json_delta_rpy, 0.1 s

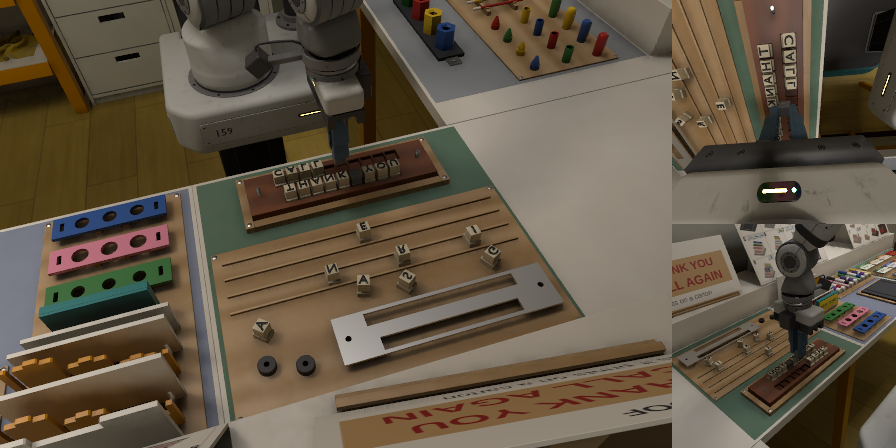R 379 111 874, 0 1 -100, -100 0 0, 14. Camera 921 -12 1349, -64 13 -75, 26 96 -6

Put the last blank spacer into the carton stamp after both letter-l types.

{"arm": {"position": {"x": -3.7, "y": -1.9, "z": -3.0}, "grip": 0.00}}
